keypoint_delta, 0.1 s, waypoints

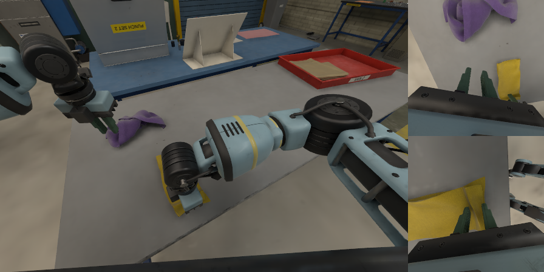R -48 468 156, 1 100 0, 46 0 -89, 27. L -287 313 310, 0 99 11, 100 0 4, 24. Base. Head -3 48. Camera 484, 0 74 67, 100 0 0

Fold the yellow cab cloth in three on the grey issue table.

R500503501501500498497500506 L500500500 B500500500 E497500
